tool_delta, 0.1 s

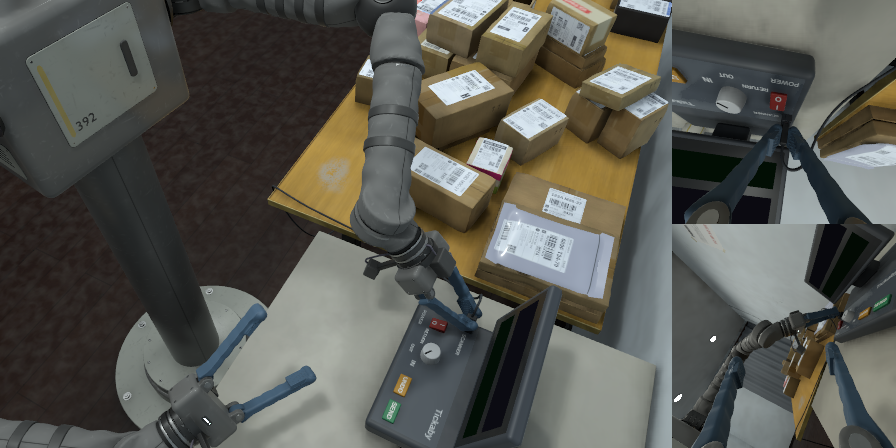R -79 717 340, 78 -22 59, 46 84 -30, 124. L 218 802 430, 61 73 -30, 44 0 90, 8. Camera 878, 0 79 62, 100 0 0

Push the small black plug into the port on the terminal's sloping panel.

R501501500500500500500 L515500517500502500492
